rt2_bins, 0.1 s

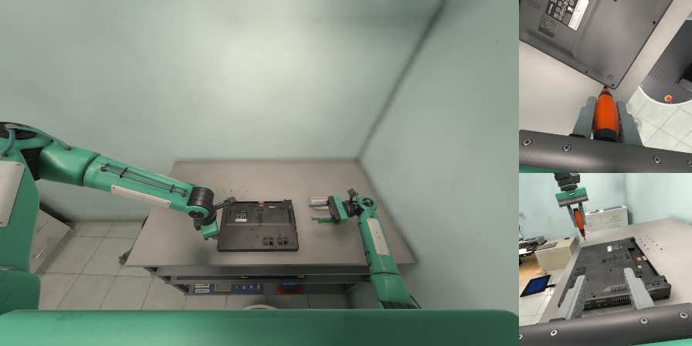R 526 -228 118, -1 99 -12, 100 1 0, 50. L 427 169 135, 3 0 -100, -94 -33 -3, 26. Base. Head 0 46. Camera 136 -1 757, 69 0 -72, 0 -100 0

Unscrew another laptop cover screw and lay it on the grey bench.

0 128 128 128 128 128 128 139 125 127 127 128 130 123 255 128 128 128 128 128
